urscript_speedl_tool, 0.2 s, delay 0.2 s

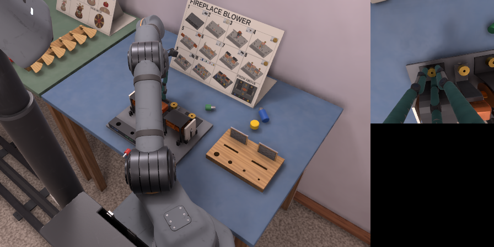R -135 901 913, -1 100 0, 99 1 -11, 25. Base. Camera 940, -3 76 65, 100 3 0

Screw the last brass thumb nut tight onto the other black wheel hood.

speedl(in_tool([0.000, 0.000, 0.000, 0.00, 0.00, 0.02]), a=5)
rq_move(176)
set_base([0.000, 0.000, 0.00])
